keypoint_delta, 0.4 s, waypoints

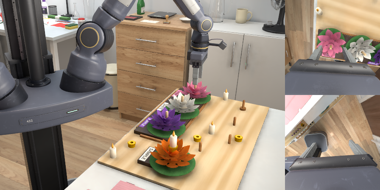R -521 302 523, 0 100 0, -87 0 -49, 110. L 223 474 1191, 0 100 0, -37 0 -93, 69. Base. Camera 585, 0 42 91, 100 0 0

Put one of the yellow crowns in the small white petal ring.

R500500500500500499500501499 L528484414501501506497501494 B500500500
